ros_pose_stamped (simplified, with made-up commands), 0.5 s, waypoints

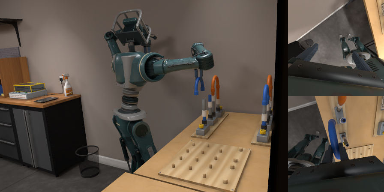R 383 -251 334, 0 -1 -100, 49 -87 1, 20. L 302 270 504, 0 -1 -100, -27 -96 1, 110. Base. Camera -710 -1466 585, 47 86 -21, 87 -49 -8
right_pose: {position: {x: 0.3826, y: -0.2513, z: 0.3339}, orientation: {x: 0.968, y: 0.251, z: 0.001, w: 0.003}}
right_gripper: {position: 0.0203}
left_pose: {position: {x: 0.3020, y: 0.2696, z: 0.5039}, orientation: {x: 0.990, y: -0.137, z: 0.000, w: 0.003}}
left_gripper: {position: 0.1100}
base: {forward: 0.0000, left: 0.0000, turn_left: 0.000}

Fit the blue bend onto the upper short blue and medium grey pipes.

right_pose: {position: {x: 0.3972, y: -0.2822, z: 0.3250}, orientation: {x: 0.968, y: 0.251, z: 0.001, w: 0.003}}
right_gripper: {position: 0.0003}
left_pose: {position: {x: 0.3018, y: 0.2693, z: 0.5041}, orientation: {x: 0.990, y: -0.137, z: 0.000, w: 0.004}}
